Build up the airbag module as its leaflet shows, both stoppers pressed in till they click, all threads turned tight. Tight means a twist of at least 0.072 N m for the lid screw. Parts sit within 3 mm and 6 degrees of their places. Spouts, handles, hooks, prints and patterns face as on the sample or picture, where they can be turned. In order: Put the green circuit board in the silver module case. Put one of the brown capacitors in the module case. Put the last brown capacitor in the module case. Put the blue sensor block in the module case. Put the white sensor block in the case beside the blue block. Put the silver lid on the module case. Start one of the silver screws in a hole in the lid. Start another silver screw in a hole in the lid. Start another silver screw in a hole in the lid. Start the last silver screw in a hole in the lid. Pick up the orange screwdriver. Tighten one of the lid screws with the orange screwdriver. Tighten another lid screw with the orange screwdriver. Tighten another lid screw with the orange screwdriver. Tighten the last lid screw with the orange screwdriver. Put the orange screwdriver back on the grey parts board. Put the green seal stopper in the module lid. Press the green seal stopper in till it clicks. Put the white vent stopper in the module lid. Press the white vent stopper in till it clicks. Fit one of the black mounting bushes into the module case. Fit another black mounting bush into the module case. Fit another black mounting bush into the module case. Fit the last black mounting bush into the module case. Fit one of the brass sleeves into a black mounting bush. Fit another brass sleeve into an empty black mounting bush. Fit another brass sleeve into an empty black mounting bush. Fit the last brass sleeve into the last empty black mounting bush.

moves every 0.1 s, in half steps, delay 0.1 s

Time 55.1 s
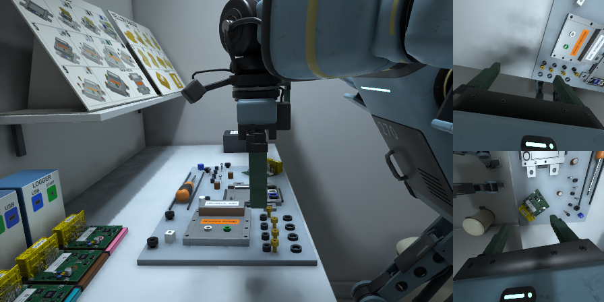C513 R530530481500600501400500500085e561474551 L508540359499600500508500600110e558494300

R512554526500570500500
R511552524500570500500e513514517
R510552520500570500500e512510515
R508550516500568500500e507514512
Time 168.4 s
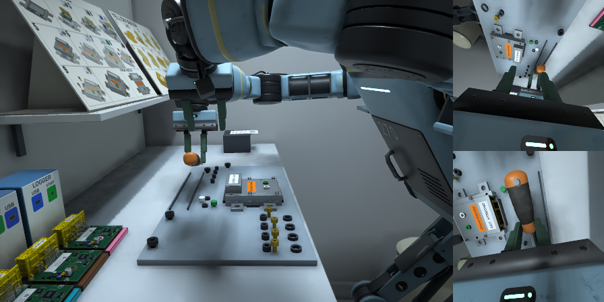C513 R478552448497596472400500507027e533513520 L488524408503586550400499507050e536490322

R527464488465500503500 L494478558529500498500
R526464488467500502500 L497496550519500499500
R526464488467500502500 L499512543508500499500
R522470490473500502500 L501514532
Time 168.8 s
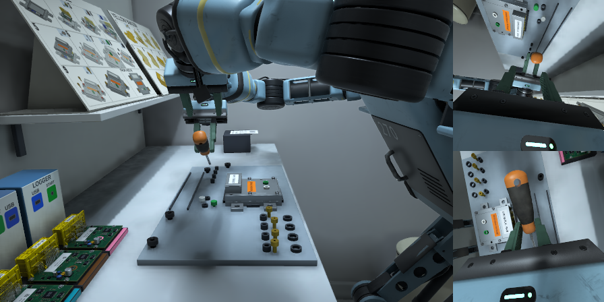C513 R484544445496585448400499508027e538518530 L487518422504572569400499507050e533494326

R513482495484500502500 L500512517
R507490497492498501500
hold
L500500500
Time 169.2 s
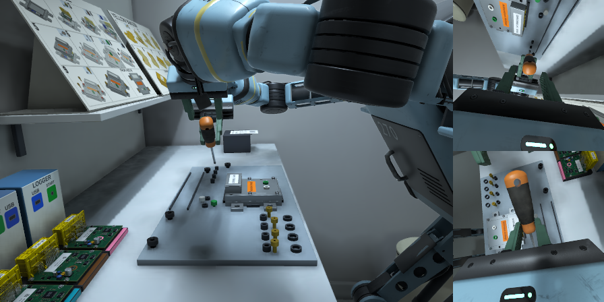C513 R488539444495575434400500507027e541521535 L487521428505571570400499507050e531495328

hold
hold
hold
L501514515e496498508
L501528532503500501500e492504514
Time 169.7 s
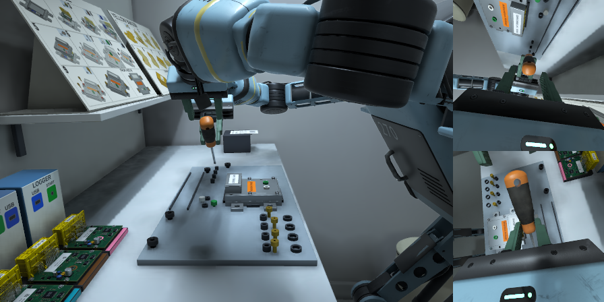C513 R488539444495575434400500507027e541521535 L487521428505571570400499507050e531495328

L502536540
L503540542
L503540542
L504538539
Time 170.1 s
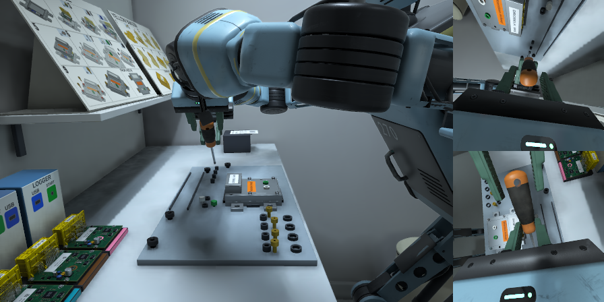C513 R488539444495575434400500507027e541521535 L487529437504570571400499507050e528497333

L504528526500498500500
L502516516
L501508508
hold
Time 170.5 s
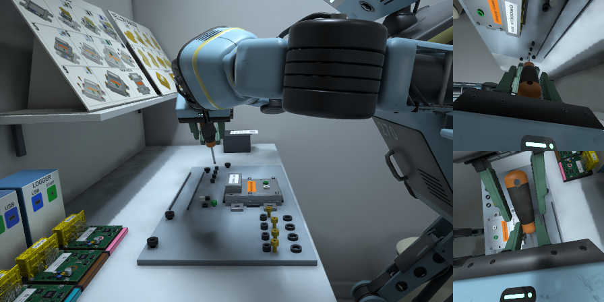C513 R488539444495575434400500507027e541521535 L488534442504570571400499507050e526500337

hold
L500500500500500500460
L500500500500500500460
L500500500500500500460
L500500500500500500467
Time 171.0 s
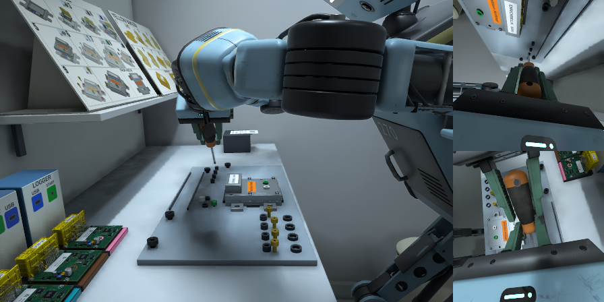C513 R488539444495575434400500507027e541521535 L487535442504570571400499507033e526500337

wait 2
R500500500500502500516
hold
R500500500500500500500
hold
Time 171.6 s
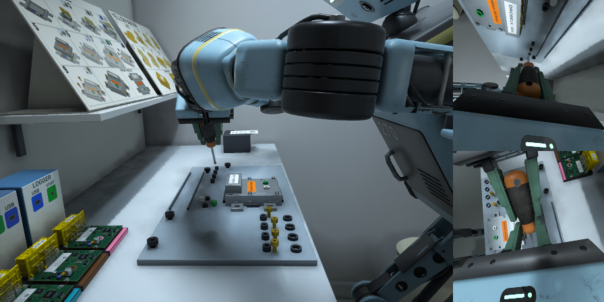C513 R489539444495575434400500507027e541521535 L487535442504570571400499507033e526500337

hold
hold
hold
hold
R500492506
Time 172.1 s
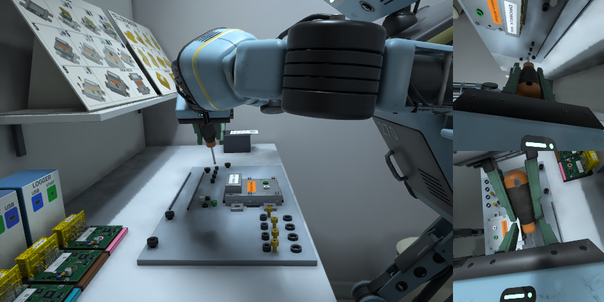C513 R488539444495575434400500507043e541521535 L487535442504570571400499507033e526500337

R501480519
R503470542 L508492504494502500500
R506468566 L520482507480502503500
R506474585 L536468516463504505500
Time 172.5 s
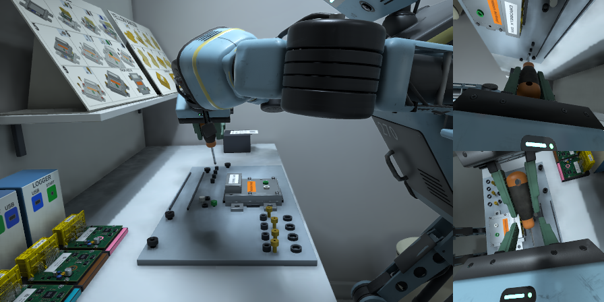C513 R489536446495575434400500507043e542520538 L488535442504570571400499507033e526499338

R508488595 L551454522449504506500e501394577
R509498599 L560454524439506508500
R510500601 L571462525433510510500
R509500593 L565480520437512509500
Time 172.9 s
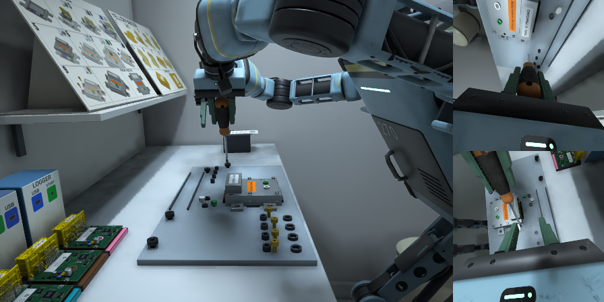C513 R490531468495575434400499507043e550519549 L498526447502592540401498511033e526479353

R509500582 L551492515449512506500
R506502562e527492526 L535510508465510504500
R501502538 L524524506484506502500
R500500517 L512528504496504500500
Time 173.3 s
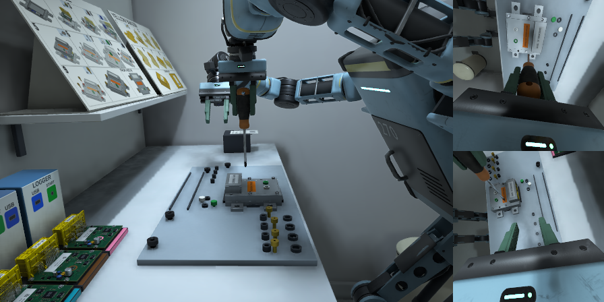C513 R491531486495575434400499507043e558518557 L510524451499600502402499520033e529468374

R500500506 L505524502
L501514502
R500500500 L500504500
hold
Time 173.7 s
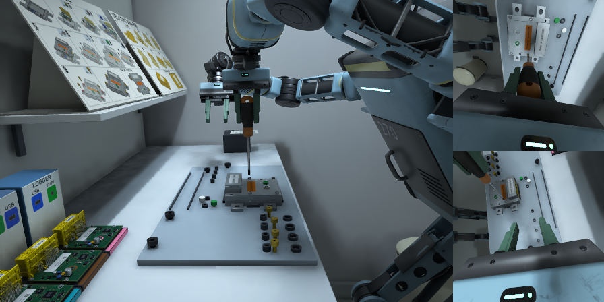C513 R491531489495575434400499507043e559518558 L512529451499600500402499522033e529470376

hold
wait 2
L501506504
L503512507e501500508
L502514506e500500506
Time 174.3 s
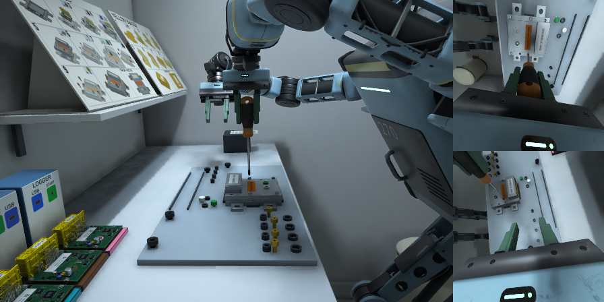C513 R491531489495575434400499507043e559518558 L512530451499600500402499521033e528470376

L499510503e499502503
L500508500
hold
hold
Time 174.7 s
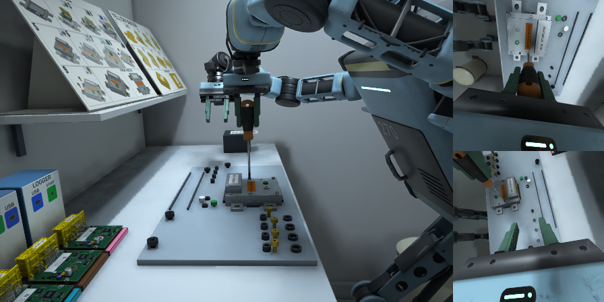C513 R492531489495575434400499507043e559518558 L512531452499600500402499521033e528470377

hold
L500506500500546500500
L500506500500592500500
L499506498500610500500e488526496
